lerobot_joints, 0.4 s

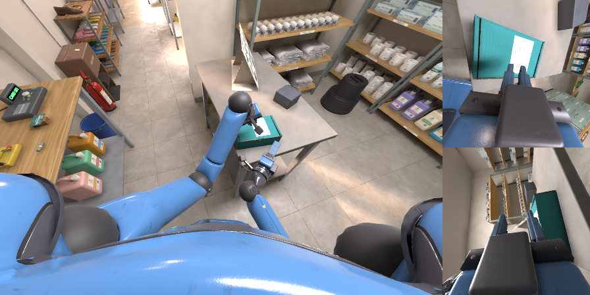R joints -36 -20 130 -82 -68 159, 450 -204 139, 85 -52 0, 0 0 -100, 44. L joints -32 33 104 4 -103 53, 578 -113 160, 44 -35 -83, 21 -86 47, 13. Torso joints 557. Base. Camera 99 4 669, 54 3 -84, 6 -100 0
{"right_j1.pos": -35.5, "right_j2.pos": -20.2, "right_j3.pos": 129.9, "right_j4.pos": -81.7, "right_j5.pos": -68.4, "right_j6.pos": 158.8, "right_grip.pos": 47, "left_j1.pos": -32.0, "left_j2.pos": 33.2, "left_j3.pos": 104.0, "left_j4.pos": 3.7, "left_j5.pos": -103.3, "left_j6.pos": 52.9, "left_grip.pos": 14, "t1.pos": 556.7, "forward.pos": 0.0, "left.pos": 0.0, "turn_left.pos": 0.0}

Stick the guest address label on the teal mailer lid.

{"right_j1.pos": -32.6, "right_j2.pos": -21.5, "right_j3.pos": 131.4, "right_j4.pos": -80.5, "right_j5.pos": -65.7, "right_j6.pos": 158.2, "right_grip.pos": 47, "left_j1.pos": -26.2, "left_j2.pos": 29.7, "left_j3.pos": 115.7, "left_j4.pos": 7.3, "left_j5.pos": -111.9, "left_j6.pos": 49.8, "left_grip.pos": 50, "t1.pos": 556.7, "forward.pos": -0.1, "left.pos": 0.1, "turn_left.pos": 0.0}
